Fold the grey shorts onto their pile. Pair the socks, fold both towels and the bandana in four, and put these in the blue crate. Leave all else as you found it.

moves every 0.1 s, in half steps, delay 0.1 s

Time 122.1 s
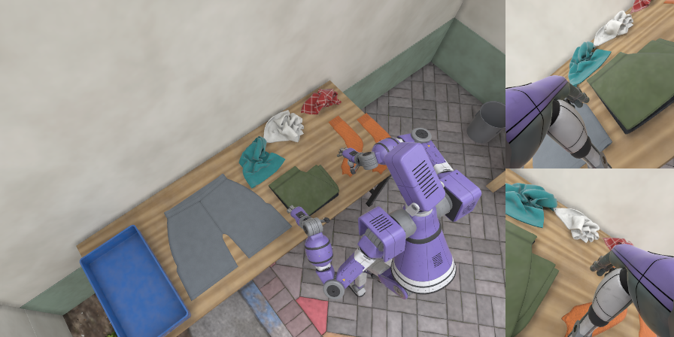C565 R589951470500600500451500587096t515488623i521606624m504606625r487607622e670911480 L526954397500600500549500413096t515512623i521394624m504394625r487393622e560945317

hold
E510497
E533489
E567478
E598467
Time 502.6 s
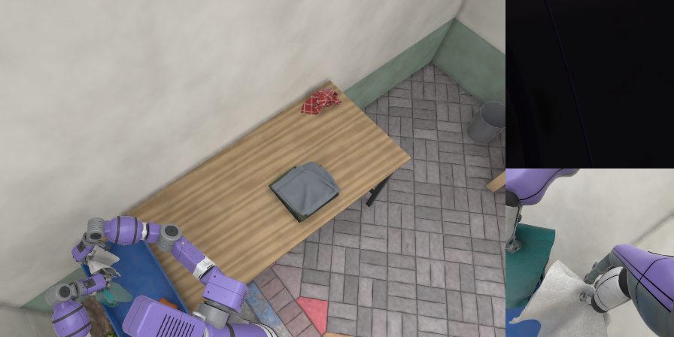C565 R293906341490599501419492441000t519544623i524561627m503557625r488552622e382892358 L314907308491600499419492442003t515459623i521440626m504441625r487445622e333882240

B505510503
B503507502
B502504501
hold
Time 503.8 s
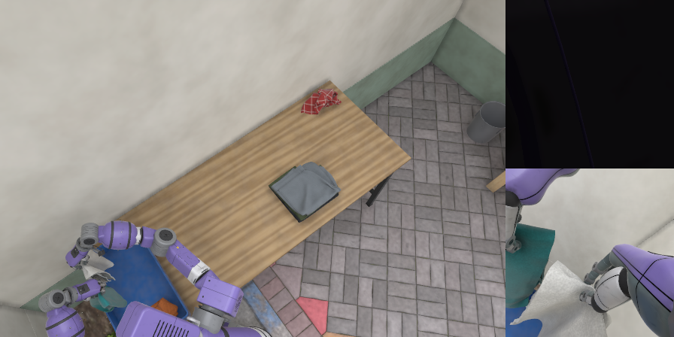C565 R289906336490599501420492441000t519544623i524561627m503557625r488552622e377892354 L310906304491600499420492441003t515459623i521440626m504441625r487445622e329882236

R483526489 L489530493498498505500
R481534488498498501500 L487538492
R481542490 L486544490498498505500
R481542490499500503500 L488546490498498505500
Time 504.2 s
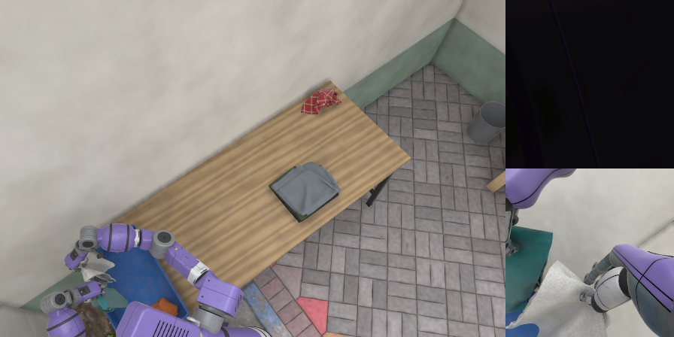C565 R286912334490599500420492440000t519544623i524561627m503557625r488552622e376894352 L308913302488599498420490440003t515459623i521440625m504441625r487445622e328886234

R484546491499500503500 L490550491498498505500t506465480
R488546491499498503500 L491550493498500505500
R491552493 L494552496497500503500
R494552496499500503500 L494552496499500503500
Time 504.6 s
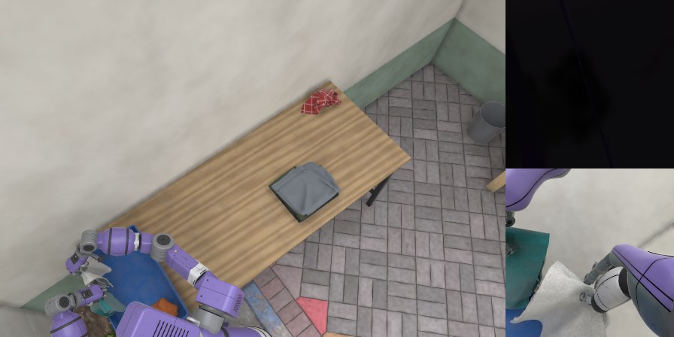C565 R282922332489599499421490440000t519544623i524561627m503557625r488552622e375900350 L305923300485599496421485440003t515459623i521440625m504441625r487445622e327892231

R497552497 L494552496499500503500e498520488
R497550499499500503500 L497550499
R506540506497500503500 L506538506499498503500
R518534515497500503500 L518534515497498503500
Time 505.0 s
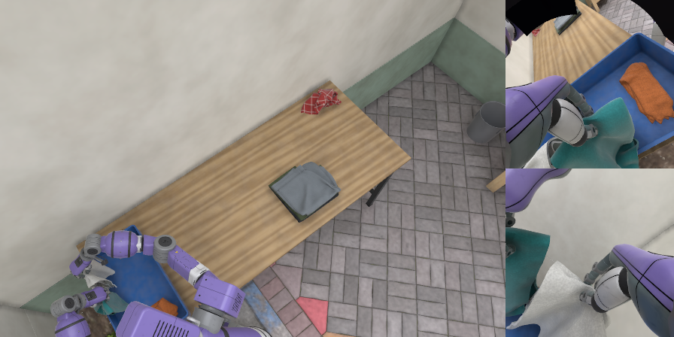C565 R281933331487599498421489440000t519544623i524561627m503557625r488552622e376906350 L304935300483598495421484440003t515459623i521440625m504441625r487445622e326897229

R532528524497500503500 L532530524497500503500
R541528530 L541528530
R539530531498500501500e543520536 L540528528499500503500
R536534528498500501500 L536532528
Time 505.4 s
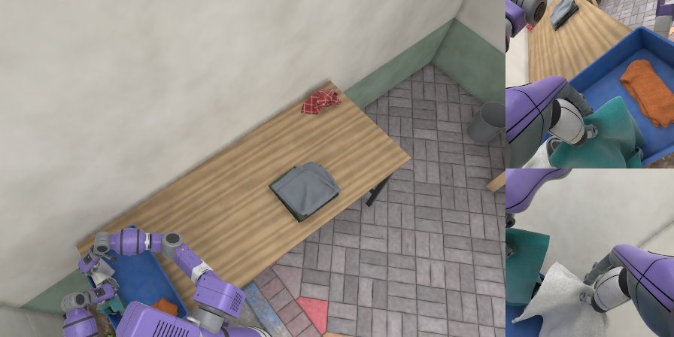C565 R287940336485599496421486440000t519544623i524561627m503557625r488552622e383913356 L310942304482598493422481440003t515459623i521440625m504441625r487445622e327901230

R532534524 L532534524
R529534521 L529534521
R527536522 L526536520
R527538522 L529538521
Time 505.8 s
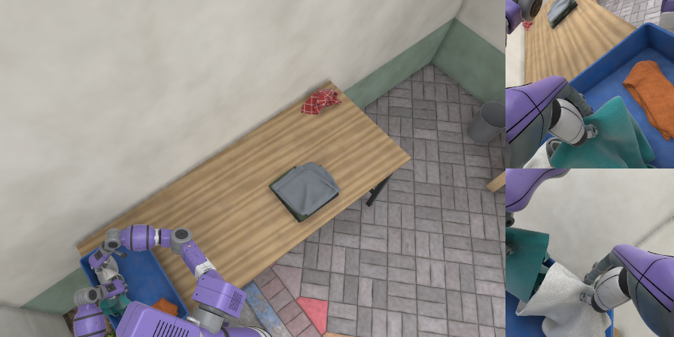C565 R294947341484599496421485440000t519544623i524561627m503557625r488552622e391917362 L317949309481598493422480440003t515459623i521440625m504441625r487445622e328906233

R526538520 L527538522
R528538520 L526538520e507514512
R528540520 L526540520
R526540520 L527538522
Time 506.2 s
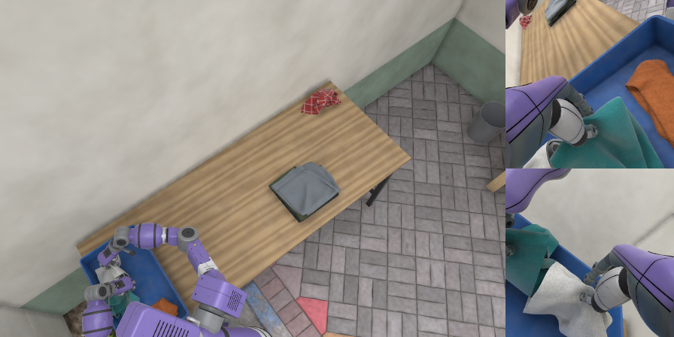C565 R300956346485599496421485440000t519544623i524561627m503557625r488552622e398922364 L323957314481598493422480440003t515459623i521440625m504441625r487445622e330910235

R527540522501500497500 L526540520502500499500
R527540522 L526538520
R524538519503500497500 L526538520503500497500
R524540519503500497500 L526540518503500497500
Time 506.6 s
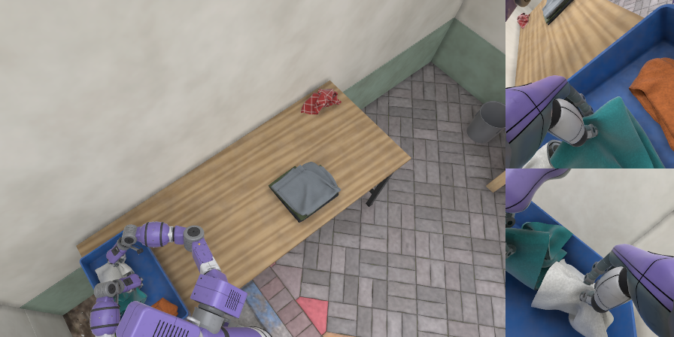C565 R306964350486599496421486440000t519544623i524561627m503557625r488552622e404925366 L329966318481598494422481440003t515459623i521440625m504441625r487445622e332915238

R521536518 L523536515503500497500
R520530514501500497500 L518528515
R514522510 L512522510
R511516507501500497500 L509516507502500499500
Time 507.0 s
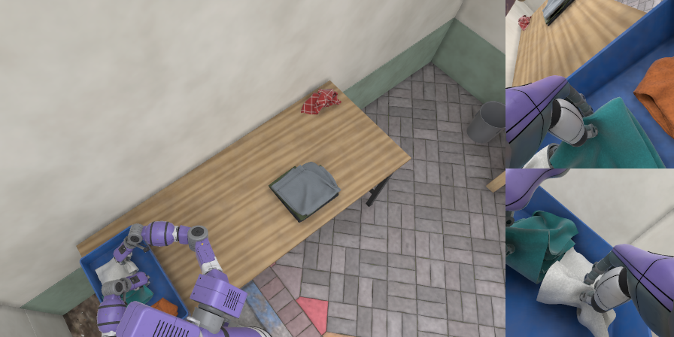C565 R311972354487599498421489440000t519544623i524561627m503557625r488552622e408927367 L334974322484599495422484440003t515459623i521440625m504441625r487445622e335919241

L506508504
R501502502
hold
hold
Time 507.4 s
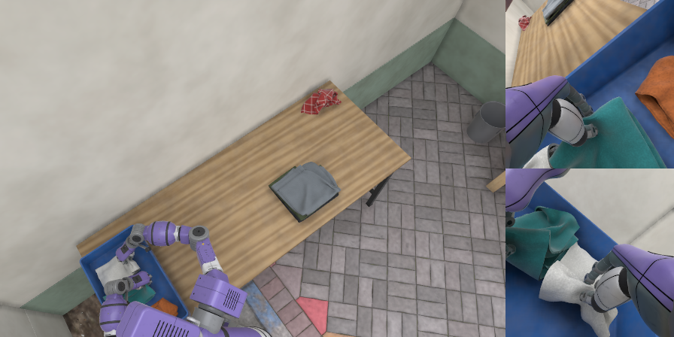C565 R312974355489599499421490440000t519544623i524561627m503557625r488552622e408928367 L335976323484599496422485440003t515459623i521440625m504441625r487445622e336921242

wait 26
R503504501 L503504503
R506510504501500497500 L506508504497500499500
R510516509503500497500 L511514507
R510518511502500495500 L512516510
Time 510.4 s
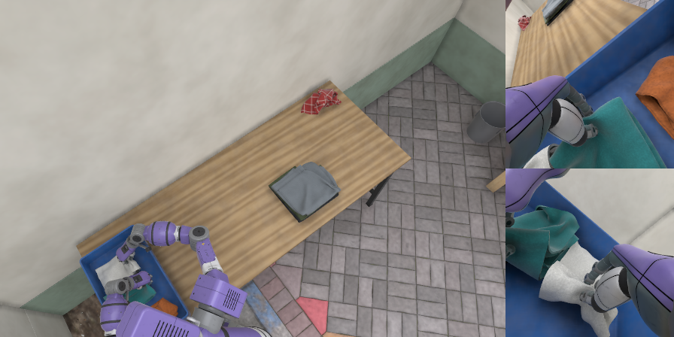C565 R313975355489599499421491440000t519544623i524561627m503557625r488552622e409928367 L336977324485599496421485440003t515459623i521440625m504441625r487445622e336921243

R513522512502500495500 L515518512499500498500
R512522510502500495500 L517520513
R513522512502500495500 L515520512e505498515
R510518511502500495500 L512516510498500501500e504492511
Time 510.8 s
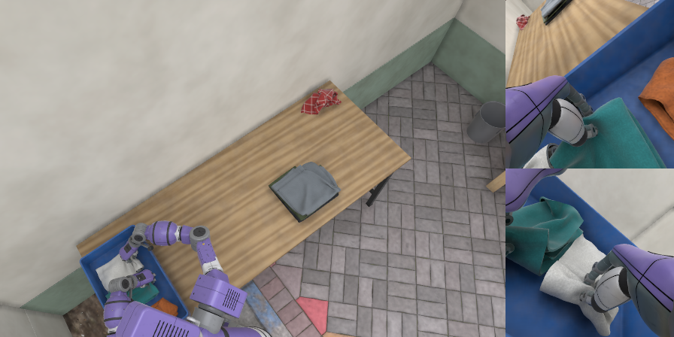C565 R316980358493600501420495440000t519544623i524561627m503557625r488552622e409929367 L339981326486599495421485440003t515459623i521440625m504441625r487445622e338923245

R509512507 L509510507e502492510
R506508504501500497500 L506508504e500494506
L503504501
hold
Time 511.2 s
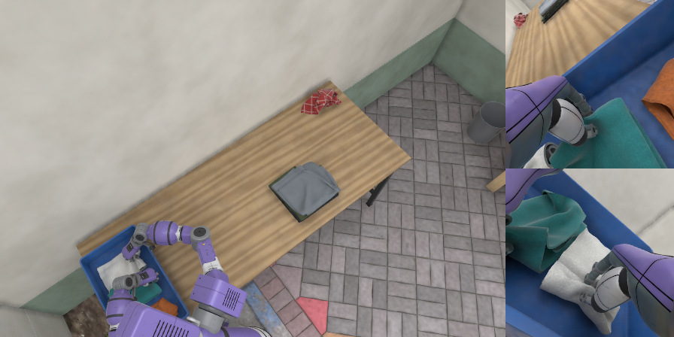C565 R318983360495600502420498440000t519544623i524561627m503557625r488552622e410929367 L341983328486599494421485440003t515459623i521440625m504441625r487445622e339921248

hold
R500500500
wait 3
Rt501533481 Lt505466481
Rt499523489i496479492m501493497r500502500 L501500502t504475488i499518493m501509497r500500499
R498500501t497504497i497490496m501499499r500505500 Lt501495498i500507498m501502499r500496499
Rt496489501i497500498m501505500r500508499 L501498502t500508501i500499500m500498500r500493499
Rt496491501i498497498m501502500r500506500 Lt500508501m500499500
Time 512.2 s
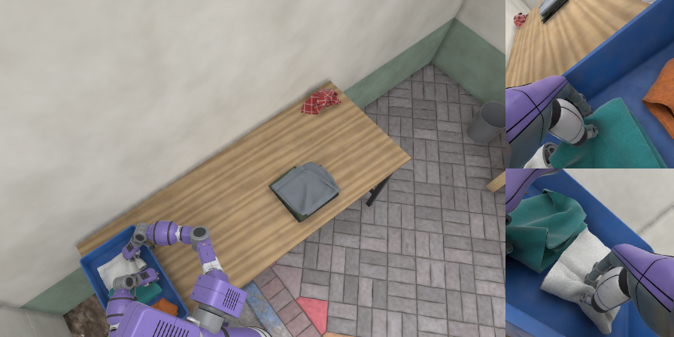C565 R318983360496600502420498440001t519543623i523562627m503557625r488554622e410929367 L342984328486599494421485440005t515460623i521440626m504441625r487444622e339921248

R499498498t496486501i498503499m501508501r500509500 Lt500512501i500495500m500495500r500492500
Rt497491501i499502500r500505500 L503498501t500507501i500498500m500497500r500497500
Rt498488500i499508500m500509500r500508500 Lt500511500i500493500m500492500r500493500
R500496500t500498500i500503500m499502500r500503500 L501496502501500497500t500502500i500498500m500498500r500498500
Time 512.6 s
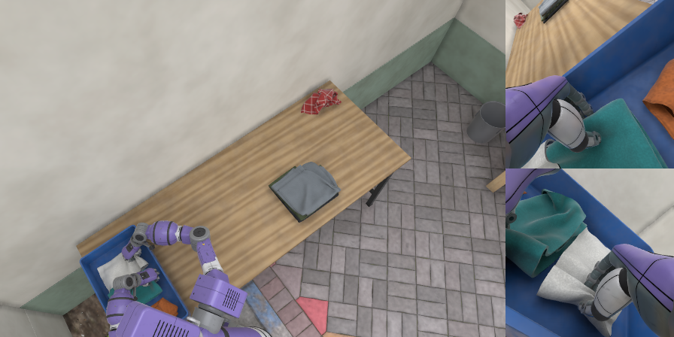C565 R317983360496600502420498440020t515528624i521563625m505564625r488563622e409929367 L342983328486599494421485440020t515471625i521436626m504436625r487435621e339921248

R500490500t501496500i501507500m499506500r500507500 L501490502t500505500i500493500m500494500r500493500
R501478502t501500500i501503500m500502500r500504500 L503478501503500497500t500499500i500498500m500499500r500498500
R504448505t501495500i500507500m500507500r500507500e505474515 L505448502504500494500t500505500i500493500m500493500r500493500
R509422507i500505500r500505500e510462522 L507424502506500494500e479462489
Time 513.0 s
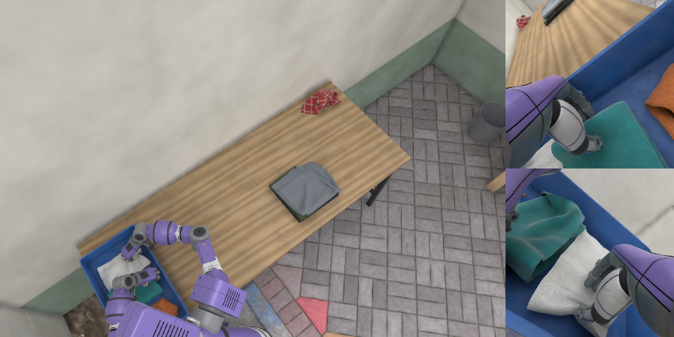C565 R317980360496600502420498440031t515523624i521570625m504570625r488570622e410928367 L342981329487599495421487440031t515476625i521430626m504431625r487430621e338921247

R516414509501500502500 L503416497508500497500e475458477
R520420510502500506500t500498500 L502418489508500499500t500501500i500500499m500499500r500499500e475464471
R524430513503500508500t500497500i500503500m500503500r500503500 L502426482510500498500t500504500i500497500m500497500r500497500e477474466
R527436516505502507500 L501432478510498498500e479478459
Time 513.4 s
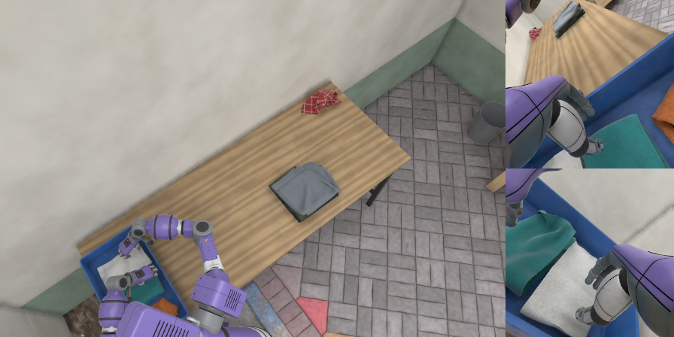C565 R320963362494600503420497440040t515520624i521574625m504574625r488575622e414921372 L343964328490599501421492440039t515480625i521426626m504426625r487425621e333913243

R529456515504510505500i500502500m500502500 L499450475509488497500t500503500i500497500e479486454
R531466516502520506500 L499460473509478497500
R534472517500524506500 L498464471508474499500
R536472517500526506500 L498464467508472499500
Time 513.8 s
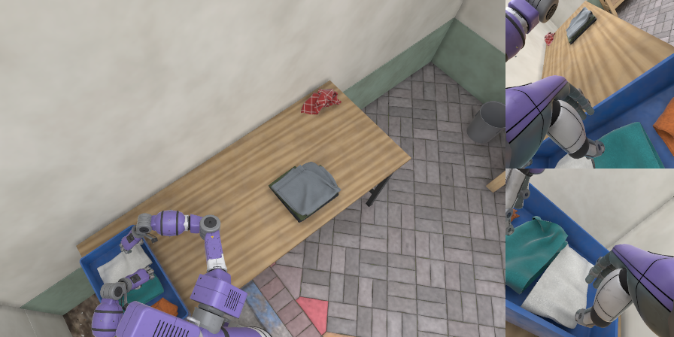C565 R326953365489599507416494446044t515517624i521577625m504577625r488577622e423916376 L343952323491599508426498433045t515483625i521423625m504423625r487423621e329909232

R538476516502526506500 L498468465509472497500
R538476518502526506500 L495470462509472497500
R541478519502524506500 L494472460510472498500
R543482518502524506500 L493474458510472498500
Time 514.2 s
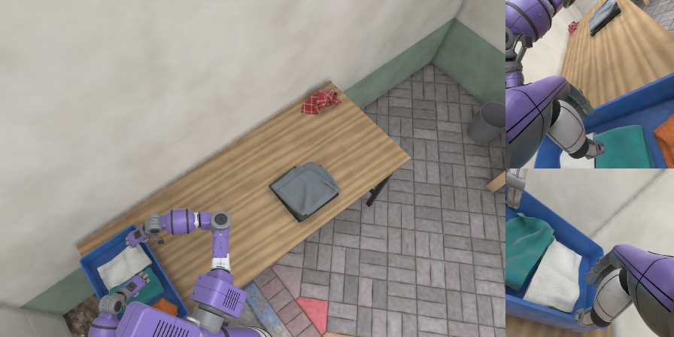C565 R335947369486598511407491464044t515517624i521577625m504577625r488577622e436910379 L342944315489599512442504418045t515483625i521423625m504423625r487423621e326907219

R545482520503526508500 L492476454509472497500
R547484519503526508500 L492478450509472497500
R549486518502524506500 L492480448510474498500e508490427
R552488520502524506500t500497500i500502500m500502500r500502500 L488484445508472499500t500502500i500498500m500498500r500498500
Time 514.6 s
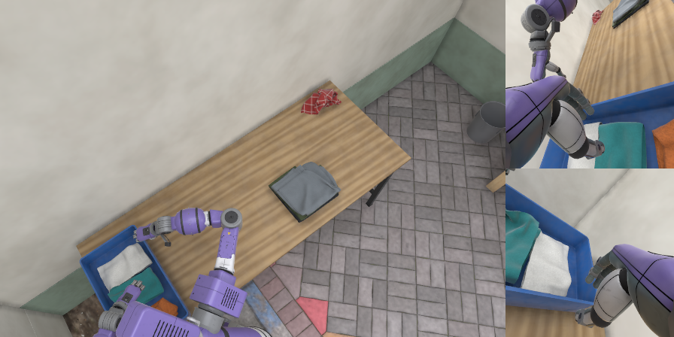C565 R344943373483597516403486481045t515517624i521577625m504577625r488577622e449901379 L341939306488598518461511409045t515483625i521423625m504423625r487423621e326907204

R552492521502526506500 L488488443508472499500
R555494523502526506500t500498500 L490490442509474497500
R550494520501522504500 L489494447508476497500
R542496517501518504500 L490496455506480500500
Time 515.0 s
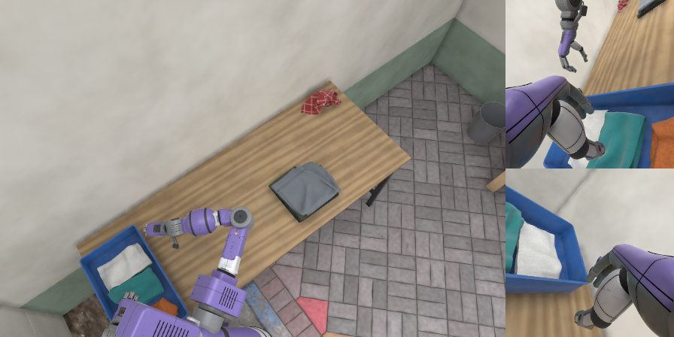C565 R356941378482596521402482500049t515515624i521578625m504579625r488579622e462887376 L338936294485596522481519404048t515485625i521421625m504421626r487421621e329906187

R533500514501514502500 L491500465504486501500
R522500509501510502500 L495500474502490499500
R510500505 L497500486
L499500496500498500500
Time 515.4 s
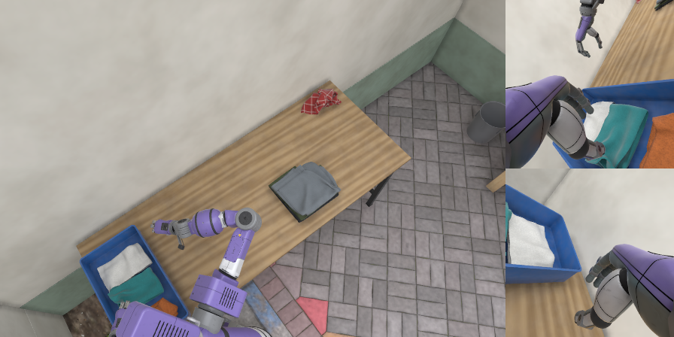C565 R363940381482596524403479511049t515515624i521579625m504579625r488579622e468880372 L336935286483596524492523403048t515485625i521421625m504421626r487421621e333906178

hold
hold
hold
B498497498
B495492495
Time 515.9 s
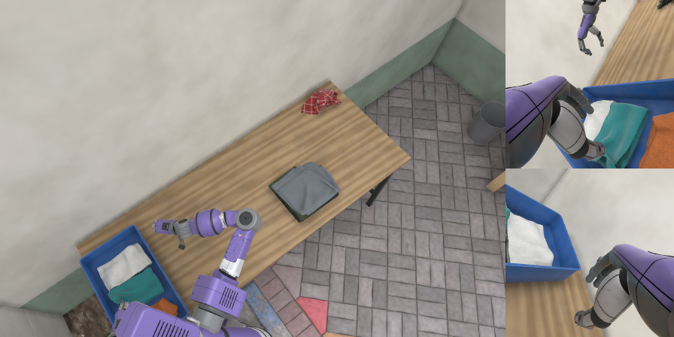C565 R364940381482596524403479511049t515515624i521579625m504579625r488579622e468880372 L336935285482596523493523403048t515485625i521421625m504421626r487421621e333906177

B491486492
B487481489
B484476485
B481473483
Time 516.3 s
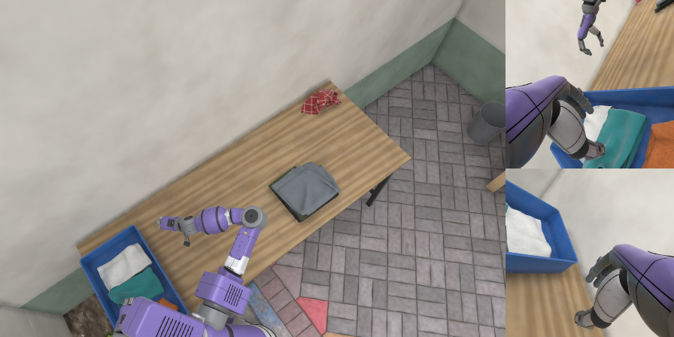C565 R371940387483596524403480513049t515515624i521579625m504579625r488579622e476880375 L342935291483596524491523403048t515485625i521421625m504421626r487421621e337906183

R503500501 B479470481
B477467479
B476465478
B475464478
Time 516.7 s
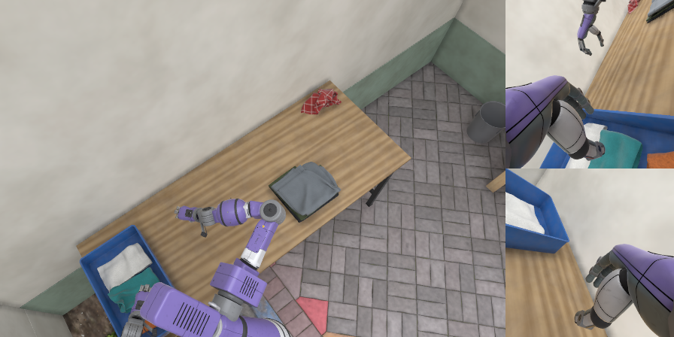C565 R392940399484596525404479519049t515515624i521579625m504579625r488579622e496880381 L357935305484596525486523404048t515485625i521421625m504421626r487421621e346906198

B476464478
B477465479
B477467479
B478468480
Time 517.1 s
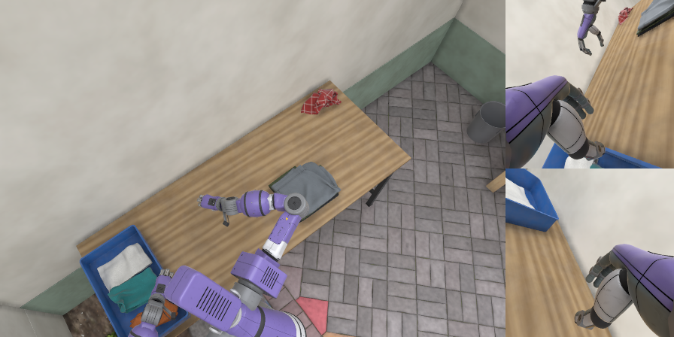C565 R418940412486596526405479525049t515515624i521579625m504579625r488579622e520880388 L377935321486596526479522405048t515485625i521421625m504421626r487421621e358906215

B480471482
B482474484
B485478486
B489484490
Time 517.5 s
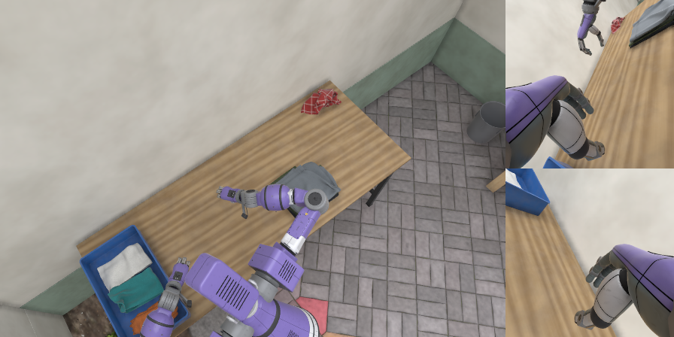C565 R440940422487596527407479530049t515515624i521579625m504579625r488579622e540880392 L394935333487596526474522406048t515485625i521421625m504421626r487421621e369906228

B493489493
B496494496
B499497498
B499496498
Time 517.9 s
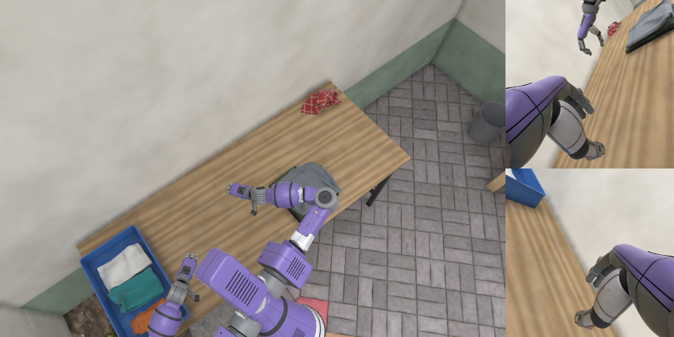C565 R449940425488596527408479532049t515515624i521579625m504579625r488579622e549880393 L401935338488596527472522407048t515485625i521421625m504421626r487421621e374906233

B498491496
B496486493
B495481490
B494477488
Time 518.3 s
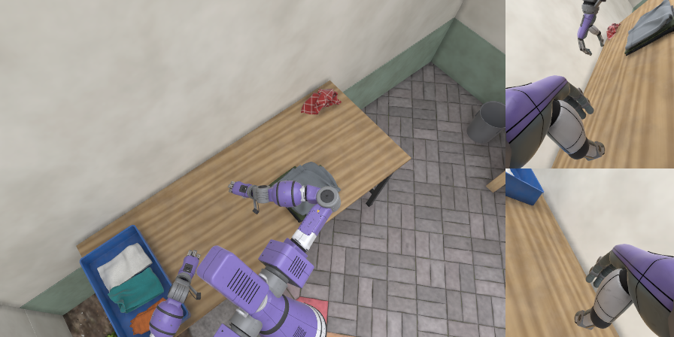C565 R453940428489596527408479534049t515515624i521579625m504579625r488579622e553880395 L404935341488596527471523407048t515485625i521421625m504421626r487421621e376906237

B493473487
B492470485
B491467483
B491466483
